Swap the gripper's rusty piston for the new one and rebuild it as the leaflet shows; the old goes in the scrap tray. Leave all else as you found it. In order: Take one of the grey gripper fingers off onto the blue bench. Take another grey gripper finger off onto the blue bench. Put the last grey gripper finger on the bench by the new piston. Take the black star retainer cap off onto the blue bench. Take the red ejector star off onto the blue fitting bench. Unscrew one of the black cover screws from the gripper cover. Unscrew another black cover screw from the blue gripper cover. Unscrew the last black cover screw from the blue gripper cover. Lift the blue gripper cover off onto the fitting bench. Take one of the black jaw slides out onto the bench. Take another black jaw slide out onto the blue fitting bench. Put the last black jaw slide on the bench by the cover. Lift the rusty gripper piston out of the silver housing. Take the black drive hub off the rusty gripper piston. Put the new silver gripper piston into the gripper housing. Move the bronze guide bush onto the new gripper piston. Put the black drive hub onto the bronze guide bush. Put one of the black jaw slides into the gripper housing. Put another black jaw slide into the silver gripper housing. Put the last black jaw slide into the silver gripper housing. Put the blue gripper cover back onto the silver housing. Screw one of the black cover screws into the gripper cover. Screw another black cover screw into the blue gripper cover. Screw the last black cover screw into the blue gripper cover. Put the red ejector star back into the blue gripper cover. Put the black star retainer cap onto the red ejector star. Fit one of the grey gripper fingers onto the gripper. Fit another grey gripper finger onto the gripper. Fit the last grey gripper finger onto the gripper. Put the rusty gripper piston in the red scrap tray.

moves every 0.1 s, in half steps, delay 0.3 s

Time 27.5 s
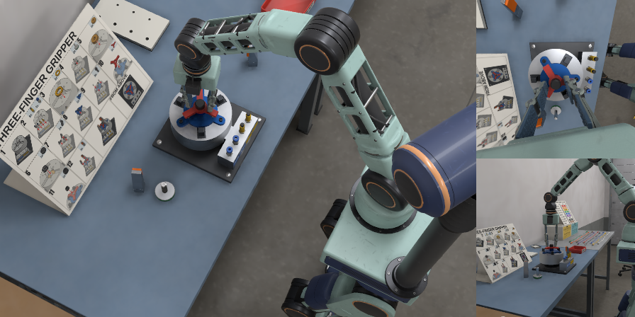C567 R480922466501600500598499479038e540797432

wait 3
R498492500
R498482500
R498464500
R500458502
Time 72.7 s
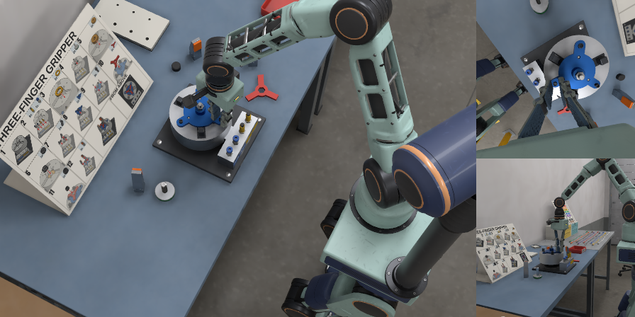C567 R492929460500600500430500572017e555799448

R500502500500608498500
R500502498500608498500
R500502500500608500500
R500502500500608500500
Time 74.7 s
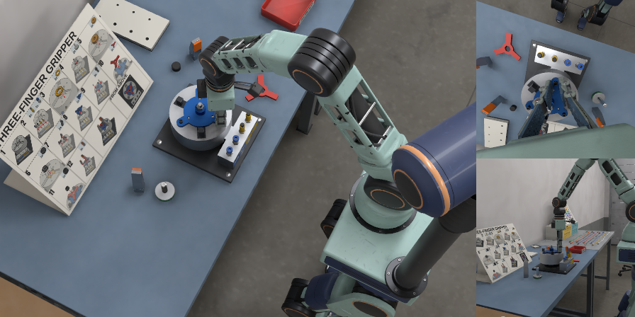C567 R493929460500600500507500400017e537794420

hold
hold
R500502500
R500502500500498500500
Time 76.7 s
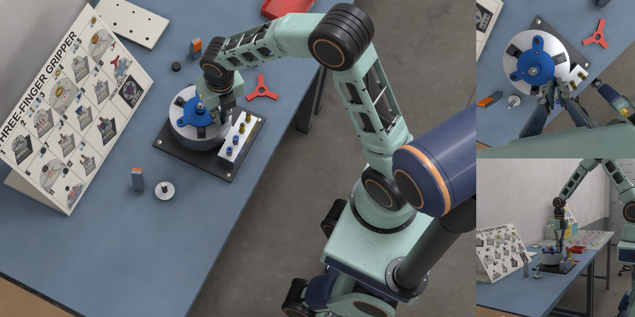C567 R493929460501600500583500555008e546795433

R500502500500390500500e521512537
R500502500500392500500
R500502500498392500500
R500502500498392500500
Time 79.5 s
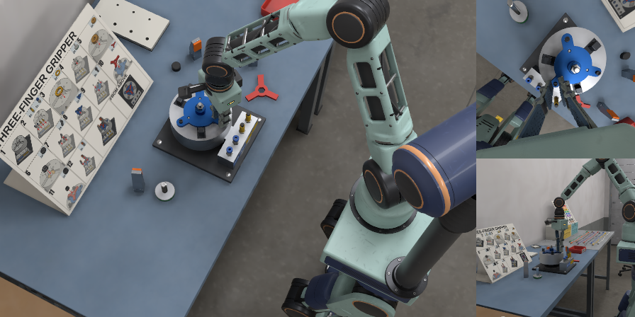C567 R492929460500600500455500589016e555798446

R500502500500606498500
R500502500500608498500
R498502500500608500500
R498502502500608500500
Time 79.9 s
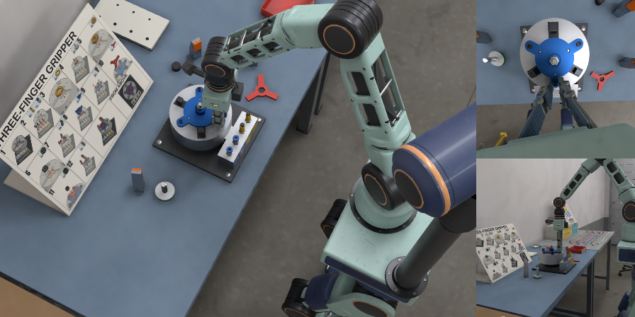C567 R493929460500600500533500594016e550796440

R500502502500606500500e485498481
R500502502500608500500
R500502500500606500500
R500502500500606500500
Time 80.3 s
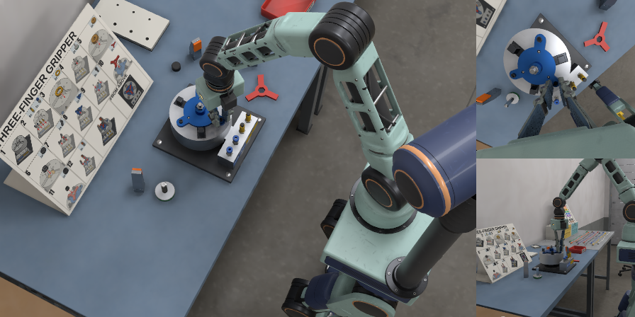C567 R492929460501600500591500541016e546795433

R500502500500608500500
R500502500500608500500
R500502500500608498500
R502502500500606498500
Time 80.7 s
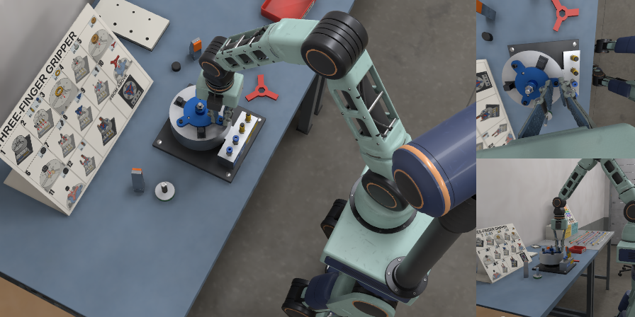C567 R492929460500600500593500463016e543794428

R500502500500606500500
R500502500500592500500e489502485
R500502500500550500500
hold
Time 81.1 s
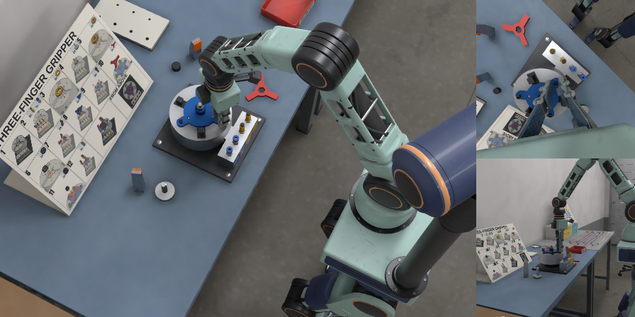C567 R493929460501600500537500407016e539794423

hold
R502502500500498500484
hold
hold
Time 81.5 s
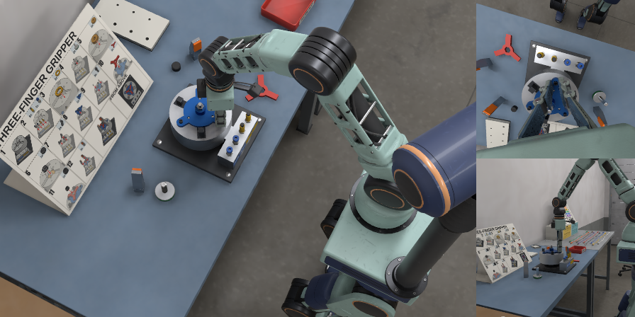C567 R492929460500600500506500400016e537794420

hold
R500500500500496498500
R500500500500464498500
R500500500500422500500
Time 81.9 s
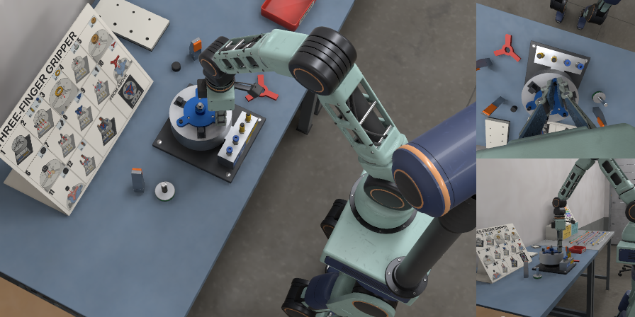C567 R493929460500600500506500400009e537794421

R500500500500398500500
R500500500500392500500
R500500500498392500500
R500500502498392500500
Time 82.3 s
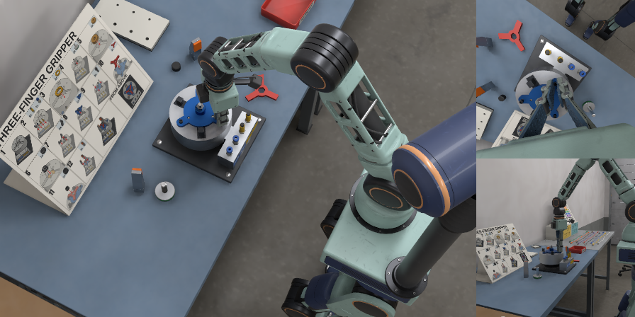C567 R493929460501600500543500410009e538794422

R500500502498392500500
R500500500500392500500e522502531
R500500500500392500500
R500500502498394500500
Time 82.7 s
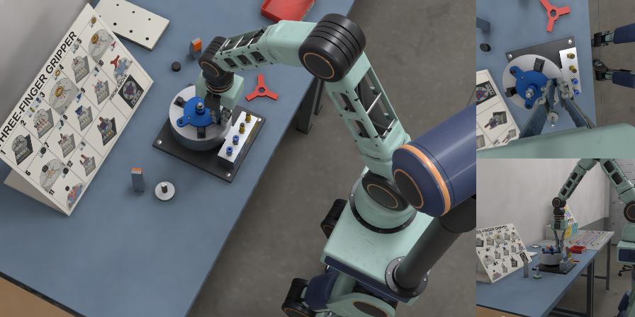C567 R493929460501600500595499469009e542794427

R500500502498394500500
R500500502500392500500
R500500500500392500500
R500500500500392500500
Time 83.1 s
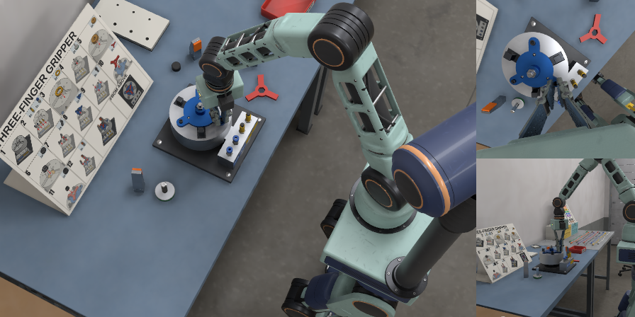C567 R493929460501600500588499547009e546795433

R500500500500392500500
R500500500498394500500e522512535
R500500500498394500500
R500500500498394500500
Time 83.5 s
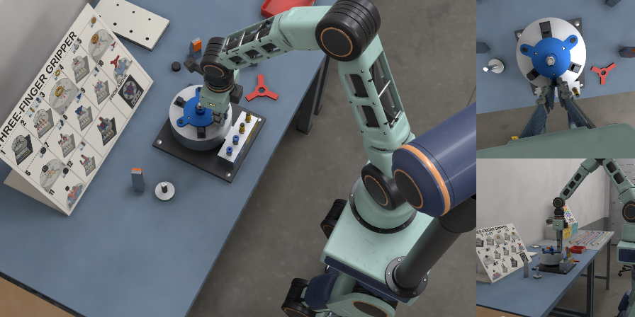C567 R492929460501600500527500596009e549796438

R500500500500394500500
R500500500500392500500
R500500500498392500500e525518538
R500502500498392500500
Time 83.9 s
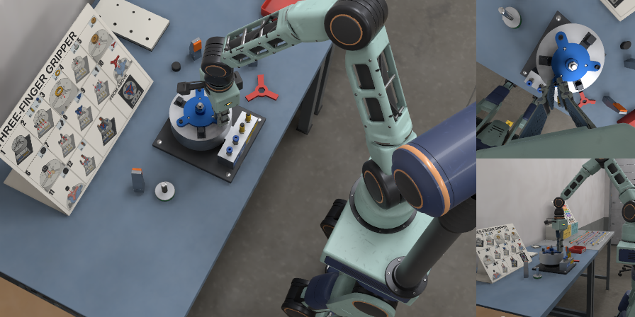C567 R492929460501600500449501586009e554798445

R500502500498394500500
R500502500500392500500
R500502500500394500500e525526538
R500502500498396500514
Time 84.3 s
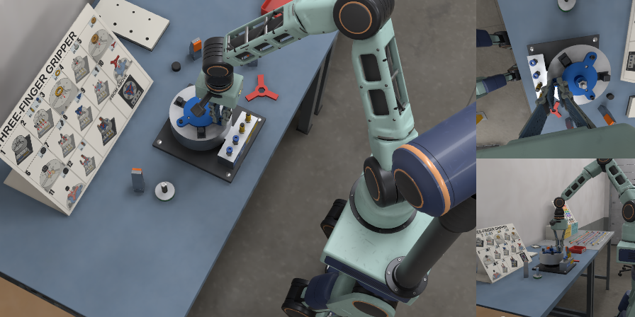C567 R492929460501600500403501523009e558802452

R500502500498428500507
hold
hold
R500500500498504500500
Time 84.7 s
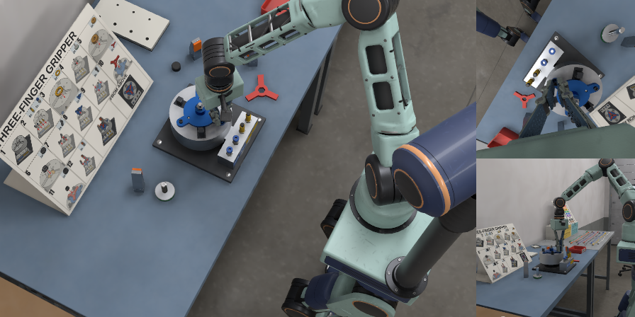C567 R492929460501600500414501449013e562807460

R500500500500536500500
R500502500500578500500
R500502498500602500500
R500502502500610500500
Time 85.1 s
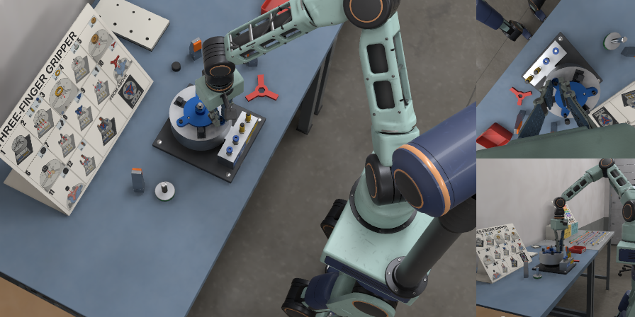C567 R492929460500600499415500448016e563808461

R500502502500610500500
R502502502500608500500
R502502502500606500500e482484471
R502502500500608500500
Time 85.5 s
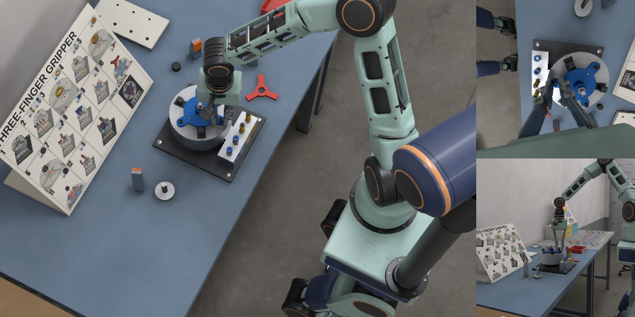C567 R492929460500600500402500520016e559803455

R500502500500608500500
R500502500500608498500
R500502500500608500500
R502502500500608500500
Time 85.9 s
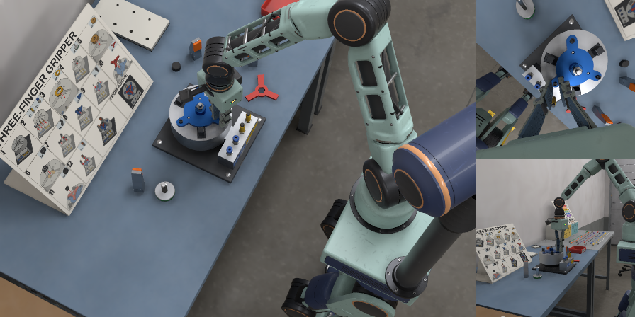C567 R492929460500600500446500584016e555799447

R502502500500608500500
R500500500500606500500e484494477
R500500500500606500500
R500500500500608500500
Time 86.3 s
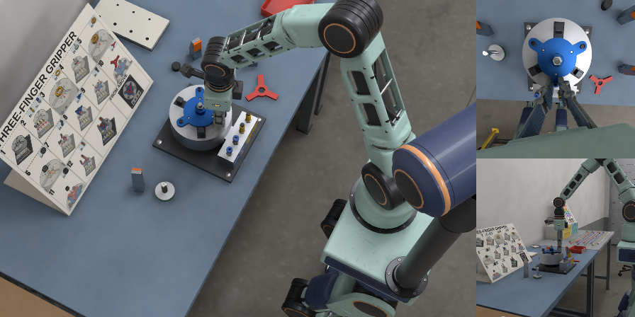C567 R492929460500600500524500597016e551796440

R498502500500608500500
R498500500500608500500
R500500502500606500500
R500502500500606500500
